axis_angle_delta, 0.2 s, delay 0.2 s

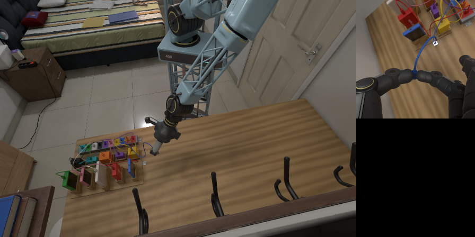R 607 11 276, 37 -35 -86, -93 -5 -38, 4, tips 0 -17 159, 30 95 176, 0 11 161, -30 95 176. Camera 904 253 1016, -54 -21 -81, -31 95 -4

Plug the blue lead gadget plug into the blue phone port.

position: 1.9 -3.3 4.1; rotation: -0.85 -0.53 0.04 14.6; gripper: 0.0; thumb: 0.0 2.1 -1.5; middle: 0.0 -3.2 -2.5; ring: 0.0 0.0 0.0
